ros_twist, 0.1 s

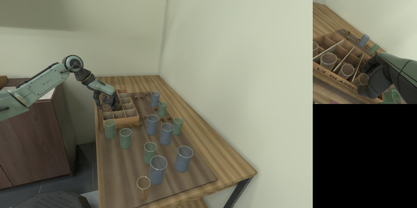R 436 -197 888, 0 0 -100, 56 -83 0, 39, tips 19 26 149, 31 84 150, 8 85 150, -13 52 67. Base. Camera -159 -619 1331, 84 21 -50, 30 -95 10

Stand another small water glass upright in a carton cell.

twist: {linear: {x: 0.003, y: -0.008, z: 0.068}, angular: {x: 0.00, y: 0.00, z: 0.00}}
gripper: {position: 0.052}
thumb: {thumb_x: -0.001, thumb_y: -0.024, thumb_z: 0.000}
index: {index_x: -0.001, index_y: 0.026, index_z: 0.000}
middle: {middle_x: 0.000, middle_y: 0.015, middle_z: 0.000}
ring: {ring_x: 0.000, ring_y: -0.020, ring_z: 0.040}
cmd_vel: {linear: {x: 0.000, y: 0.000}, angular: {z: 0.00}}
